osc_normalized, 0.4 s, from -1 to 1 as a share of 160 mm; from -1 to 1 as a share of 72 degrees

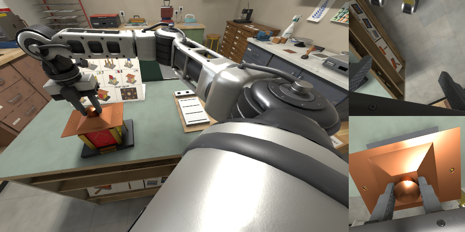R 499 -124 175, 0 0 -100, -61 -79 0, 37. L 237 149 300, 0 0 -100, 0 100 0, 110. Base. Head -53 47. Camera 88 -64 461, 41 -55 -73, -80 -60 0

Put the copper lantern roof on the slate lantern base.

[-0.003, -0.004, -0.060, 0.000, 0.000, 0.000, 0.99, 0.000, 0.000, 0.000, 0.000, 0.000, 0.000, -1.00, 0.000, 0.000, 0.000, 0.000, 0.000]
